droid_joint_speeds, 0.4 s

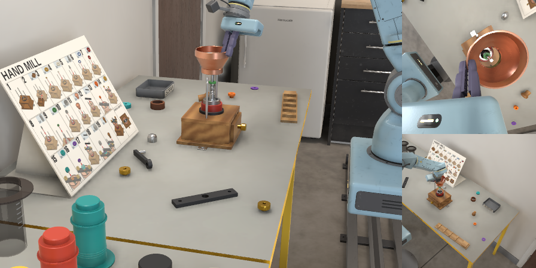R joints 7 16 -4 107 -127 -68 -81, 521 12 1004, 14 45 -88, 94 -33 -1, 3. Torso joints 427. Base. Camera 230 1432 1312, 23 -91 -35, -97 -25 2

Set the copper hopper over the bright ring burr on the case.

[0.02, 0.19, 0.02, 0.23, 0.07, 0.41, -0.45, 1.00, 0.000, 0.000, 0.000, 0.000]
